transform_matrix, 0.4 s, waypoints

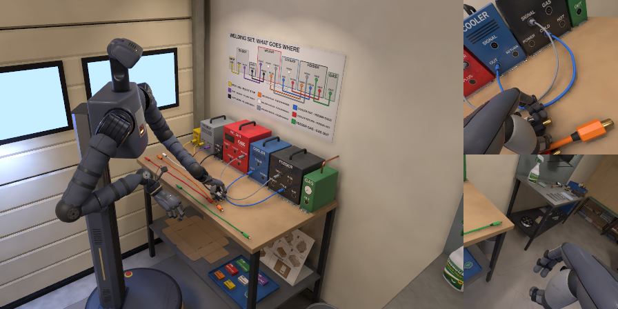R 289 -201 985, 16 10 -98, 86 -50 9, 23, tips 15 28 124, 24 66 126, 6 66 125, -10 41 66, -22 39 60. L 461 173 836, 13 -12 -98, -82 -57 -4, 27, tips 14 -26 124, 23 -68 125, 6 -68 125, -10 -40 66, -22 -40 59. Base. Camera 505 -1532 1938, 1 90 -44, 100 0 3
right matrix: 0.483 0.861 0.158 0.289 0.859 -0.501 0.105 -0.201 0.169 0.085 -0.982 0.985; gripper: 0.023; thumb: 0.015 0.028 0.124; index: 0.024 0.066 0.126; middle: 0.006 0.066 0.125; ring: -0.010 0.041 0.066; little: -0.022 0.039 0.060
left matrix: 0.561 -0.817 0.132 0.461 -0.809 -0.575 -0.124 0.173 0.178 -0.037 -0.983 0.836; gripper: 0.027; thumb: 0.014 -0.026 0.124; index: 0.023 -0.068 0.125; middle: 0.006 -0.068 0.125; ring: -0.010 -0.040 0.066; little: -0.022 -0.040 0.059
base: 0.000 0.000 0.000

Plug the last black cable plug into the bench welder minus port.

right index: 0.024 0.065 0.126; middle: 0.007 0.066 0.125; ring: -0.010 0.041 0.065; little: -0.021 0.039 0.060
left matrix: 0.562 -0.817 0.130 0.451 -0.808 -0.576 -0.125 0.188 0.177 -0.035 -0.984 0.834; gripper: 0.026; thumb: 0.015 -0.027 0.125; index: 0.023 -0.068 0.126; middle: 0.006 -0.067 0.125; ring: -0.009 -0.040 0.066; little: -0.022 -0.040 0.060
